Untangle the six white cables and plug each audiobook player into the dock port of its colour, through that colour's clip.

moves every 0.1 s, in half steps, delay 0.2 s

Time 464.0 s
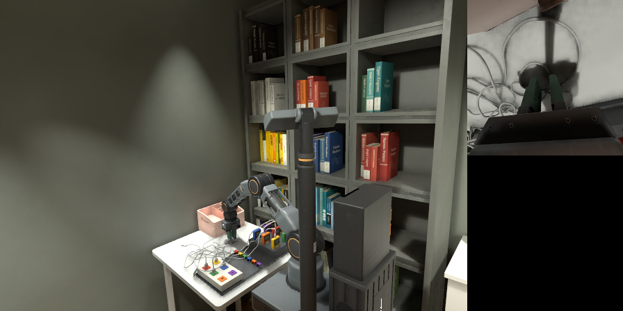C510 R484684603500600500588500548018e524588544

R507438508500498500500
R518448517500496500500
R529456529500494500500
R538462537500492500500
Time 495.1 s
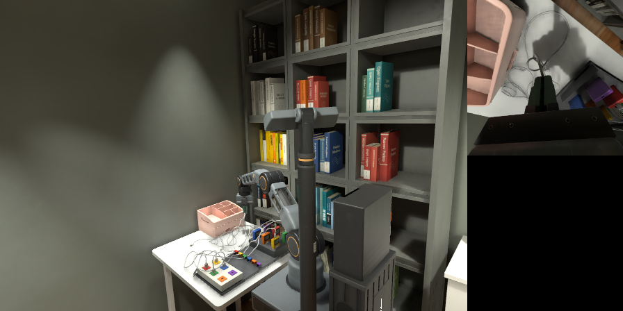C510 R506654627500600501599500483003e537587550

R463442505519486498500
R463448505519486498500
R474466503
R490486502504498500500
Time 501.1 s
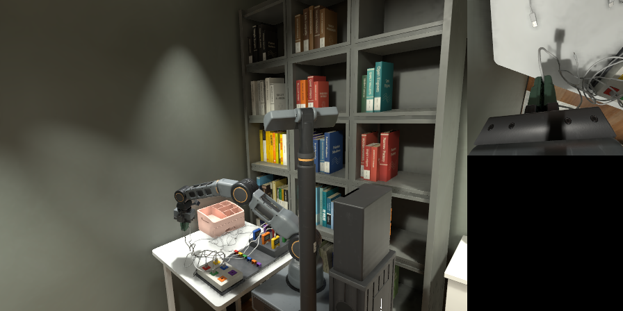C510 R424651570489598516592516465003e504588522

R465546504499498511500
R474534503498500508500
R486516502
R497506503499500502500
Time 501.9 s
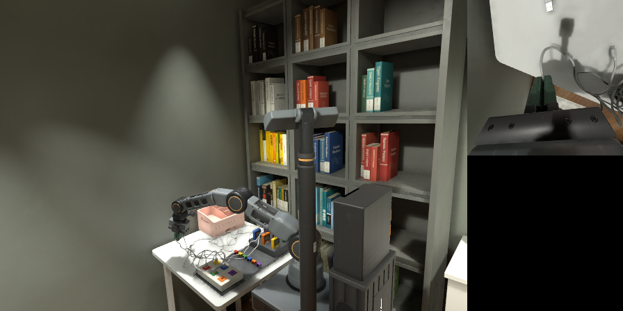C510 R415663572480597514591524465003e498598525

hold
hold
hold
hold
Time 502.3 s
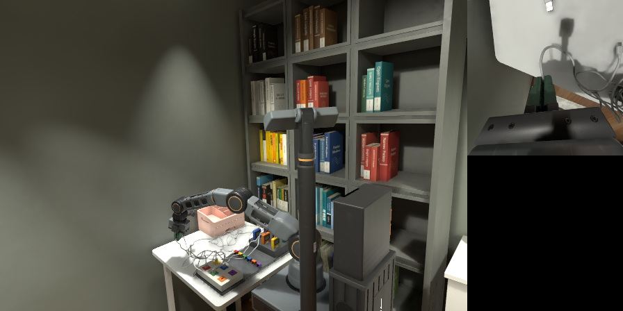C510 R415663571480597514591524465003e498598525

hold
hold
hold
hold
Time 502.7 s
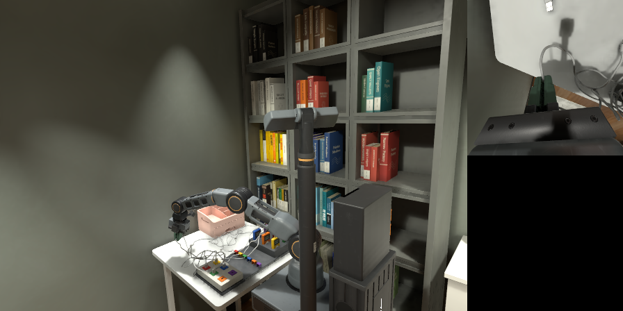C510 R415663571480597515591524465003e498598525

hold
hold
hold
hold
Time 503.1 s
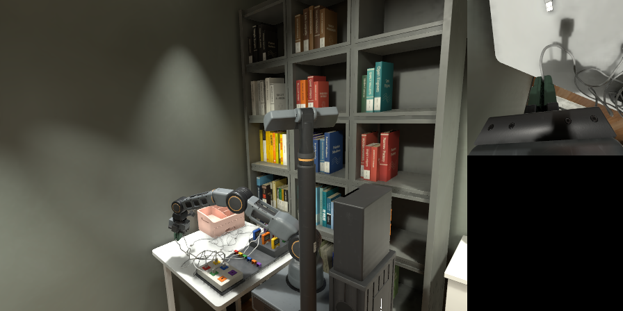C510 R415663571480597515591524465003e498598525

hold
hold
R491520509502500505500
R483542518502498510500
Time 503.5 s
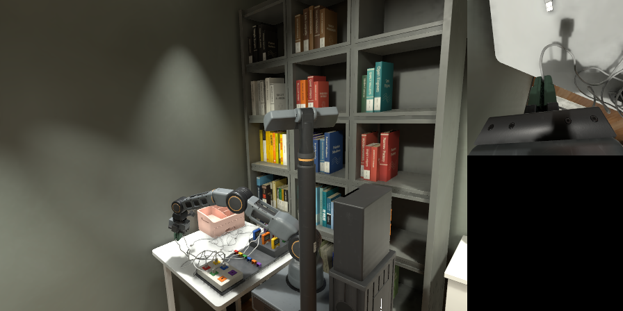C510 R415663571480597515591524465003e498598525

R476554522503498512500
R476550522503498512500
R483546518504500511500
R485544517505500509500
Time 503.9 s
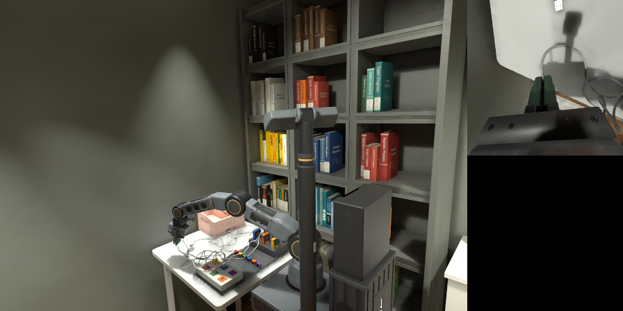C510 R411671575474595516589530466003e496603527

R489540515505500509500
R491536514504500506500
R494536513504500506500
R492534512504500506500
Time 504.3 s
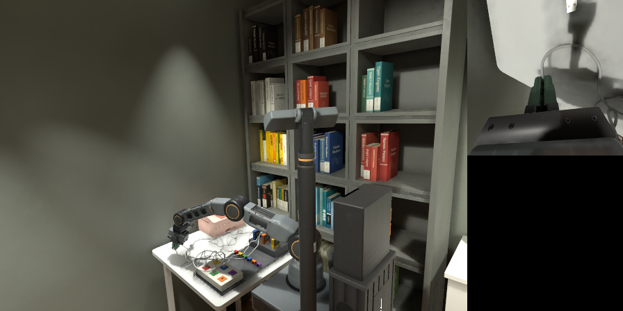C510 R408680578468593519587537468003e495609529

R494522508
hold
R500498500
hold
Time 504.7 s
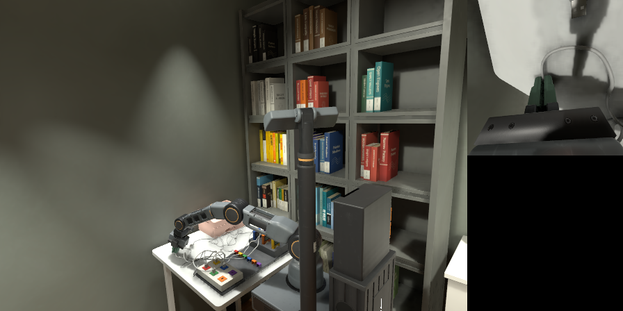C510 R407686580465591520586540468003e494613530

R500500500500500500519
hold
hold
hold
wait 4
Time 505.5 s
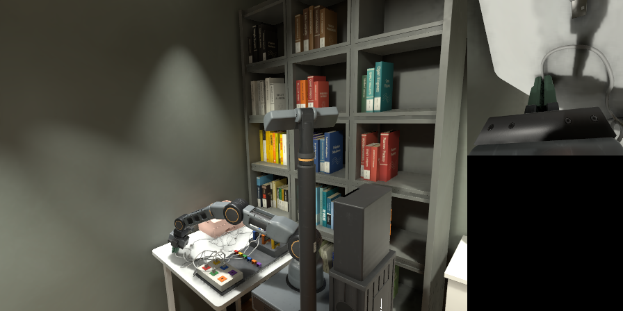C510 R407686580465591520586540468009e494613530

hold
hold
R503494499
R512474492
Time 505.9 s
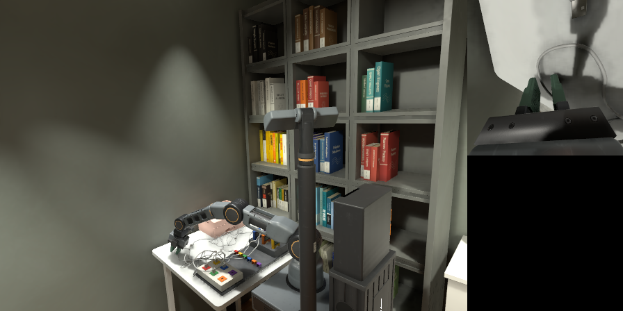C510 R407686580465591520586540468022e494613530

R521450488499500497500
R528438482496494489500
R530440479492488479500
R531442477490484473500
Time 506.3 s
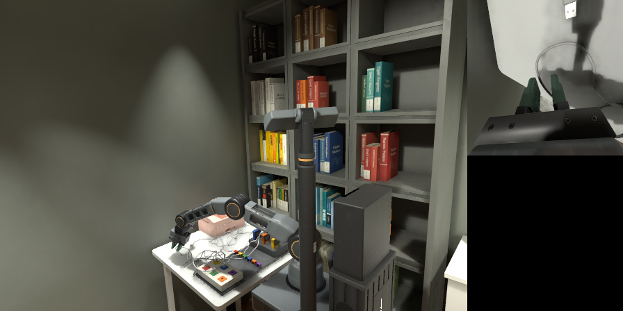C510 R410679579466592520587539468022e496607529

R531446477490484473500
R520466485492490483500
R507488494
hold
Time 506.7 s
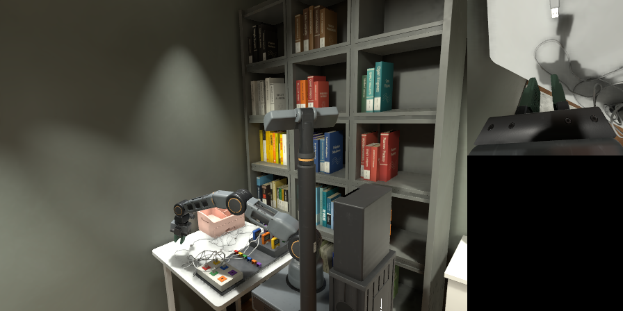C510 R416667574480597511595522476022e498601527

hold
hold
R505498498501494498500
R529494489500472496500
R555490481500446496500
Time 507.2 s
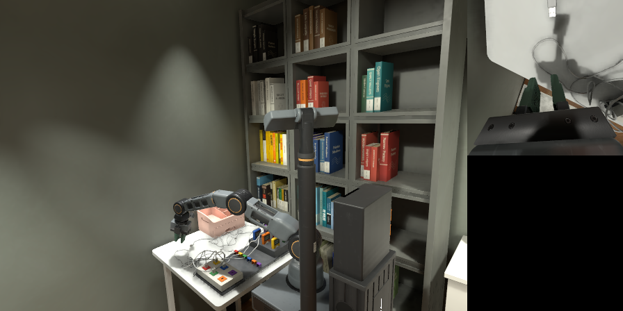C510 R416667574481598510595521476022e498601527

R566488477501424494500
R561488478500410491500
R554490479501404489500
R556490480501404489500
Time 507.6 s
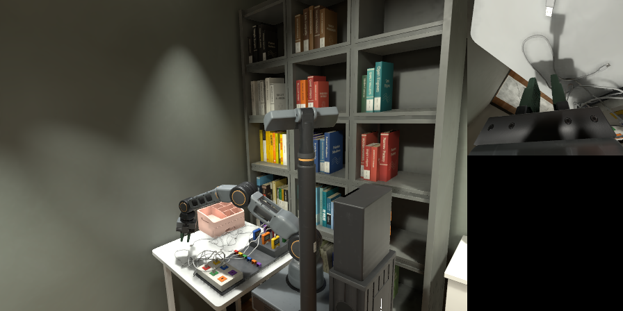C510 R425665571482598505598518510022e503591526

R556490480500404491500
R555492481502402492500
R546506486505402494500
R538522489507404494500
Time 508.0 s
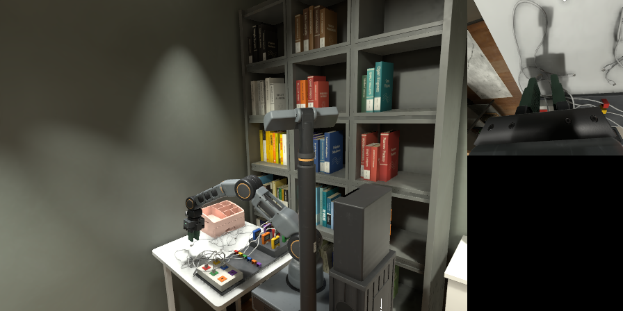C510 R437663567489599495571511570022e509585525

R528538491509404495500
R523548493508402497500
R520554494508402497500
R520554496508408497500
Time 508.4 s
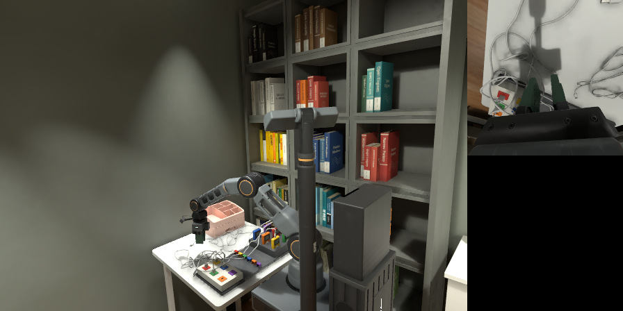C510 R445667564496600495509506599022e511582524

R517548497507434499500
R513542495504464500500
R508528497502486501500
R503512497500496500500
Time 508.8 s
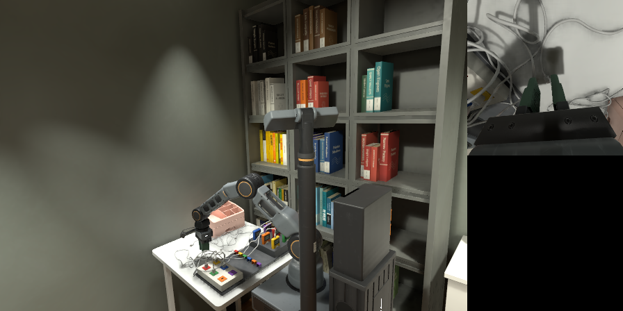C510 R449678563500600499450501587022e510583524

hold
hold
hold
hold
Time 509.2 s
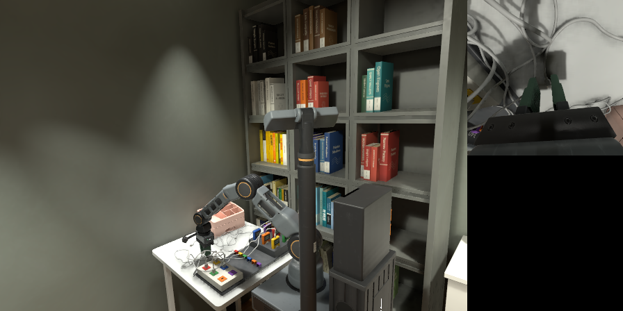C510 R450681563500600500445500583022e509584524

R499500502500498500497
R494506508500486500500
R490514513500478500500
R493522510500482500500
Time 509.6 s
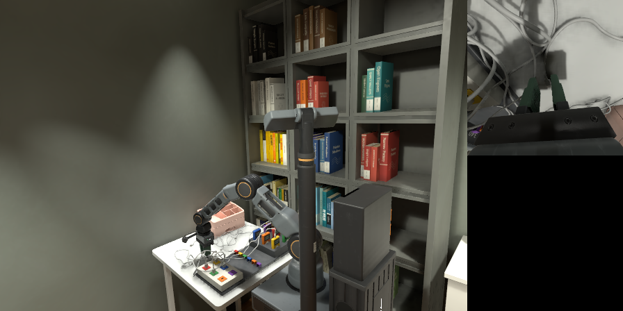C510 R450681563500600500444500583022e509584524

R499524502
R508518493
R511510485
R510502489
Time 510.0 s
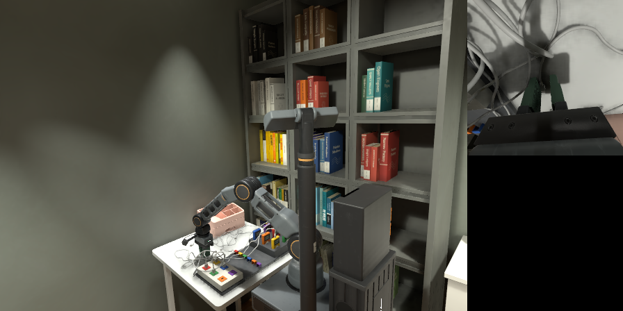C510 R449685564500600500435500576019e507587526

hold
hold
hold
hold
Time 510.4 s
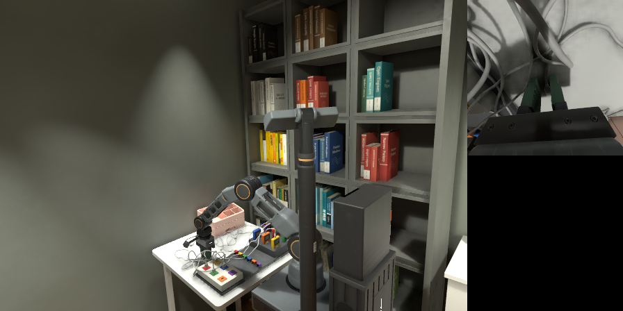C510 R451687563500600500435500576019e508586525

R500508500500502500500
R499516502500504500500
R499514502
R500506500
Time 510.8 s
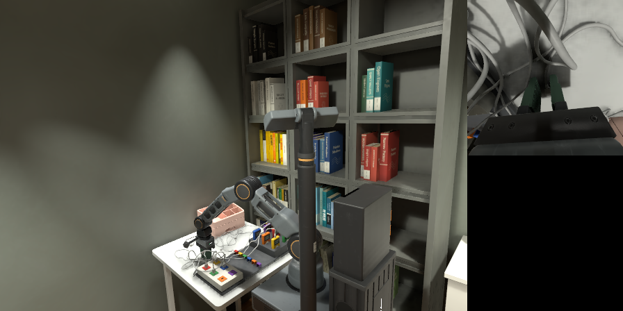C510 R451688563500600500436500577019e508586525

hold
hold
hold
R500500500
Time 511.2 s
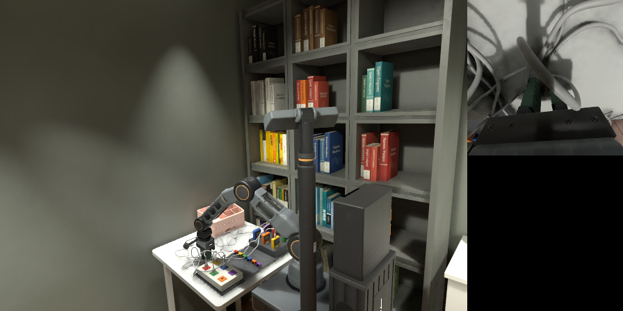C510 R450689563500600500437500577019e507587526

R500498500500500500481
hold
hold
hold
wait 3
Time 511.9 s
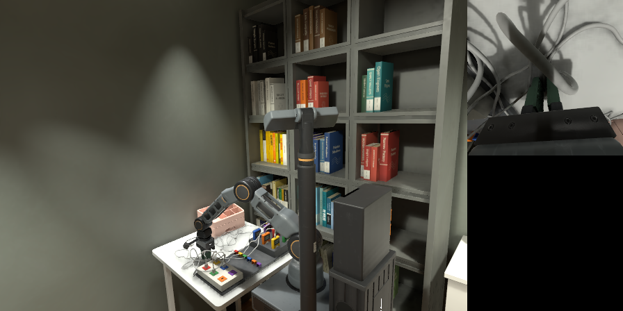C510 R450689563500600500437500577010e507587526

hold
R515456507498520504500
R529412513496544509500
R542394519493568515500
R551414524492582516500
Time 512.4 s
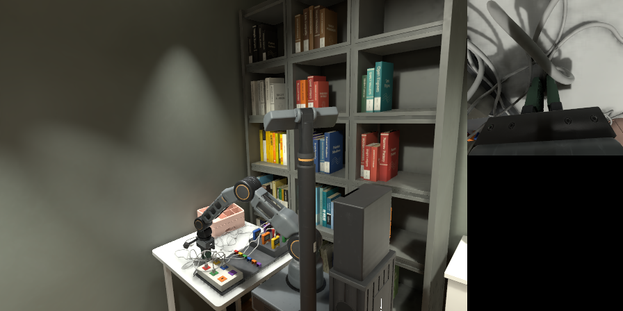C510 R451686563499600500441500580010e509585525

R570446535496590518500
R588474543501590518500
R600494551502592519500
R600506551504590520500
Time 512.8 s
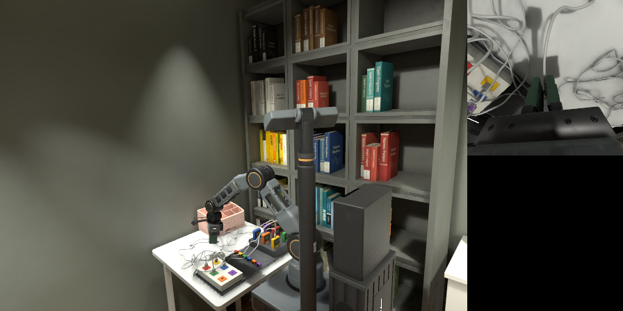C510 R462668568487599500492499600010e523572522

R587534545508590517500
R569560536509586513500
R548570525509558509500
R533564515505528504500
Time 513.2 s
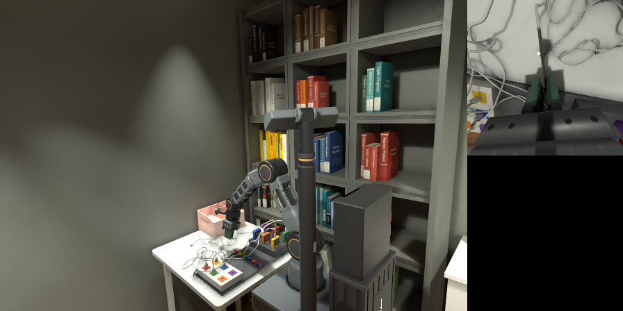C510 R482670579477596515555500584010e534567522

R517540506
R505514503
hold
hold
